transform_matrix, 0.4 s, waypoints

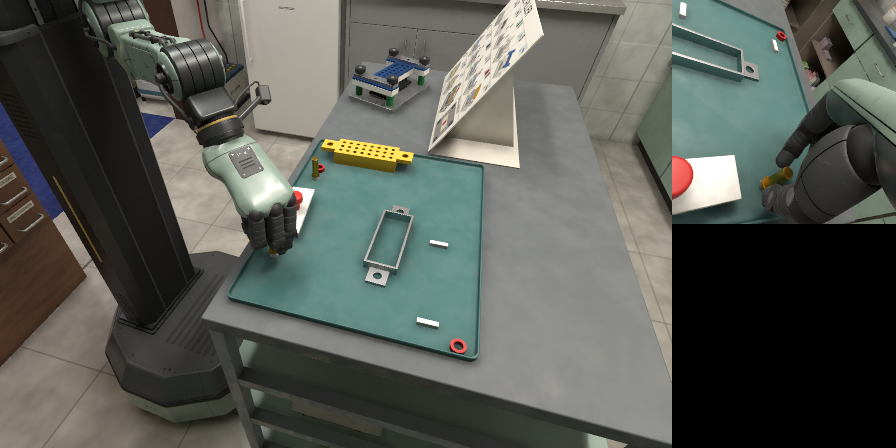R 461 -209 923, 0 0 -100, 87 -50 0, 10, tips 19 35 149, 20 77 150, 8 52 90, -13 48 80. Camera 704 -603 1370, -24 69 -68, 94 34 1
matrix: 0.496 0.868 0.000 0.461 0.868 -0.496 -0.003 -0.209 -0.003 0.001 -1.000 0.923; gripper: 0.010; thumb: 0.019 0.035 0.149; index: 0.020 0.077 0.150; middle: 0.008 0.052 0.090; ring: -0.013 0.048 0.080

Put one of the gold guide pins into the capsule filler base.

matrix: 0.496 0.868 0.002 0.461 0.868 -0.496 -0.004 -0.209 -0.003 0.004 -1.000 0.921; thumb: 0.020 0.035 0.149; index: 0.021 0.076 0.150
